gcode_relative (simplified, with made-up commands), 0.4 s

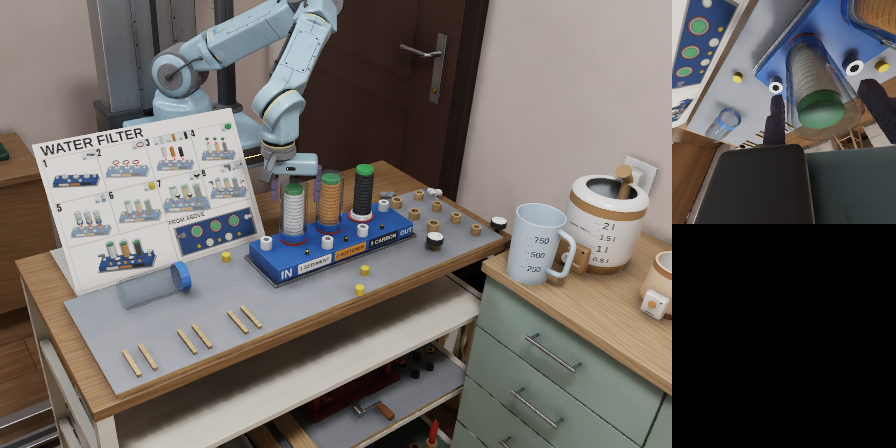R 547 -10 960, -1 1 -100, 54 84 0, 72. Base. Camera 1547 -617 1584, -69 52 -51, 58 81 5

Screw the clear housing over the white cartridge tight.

G91 G1 X27.8 Y-3.1 Z0.7 A0.2 B-0.5 C48.0 S72.0
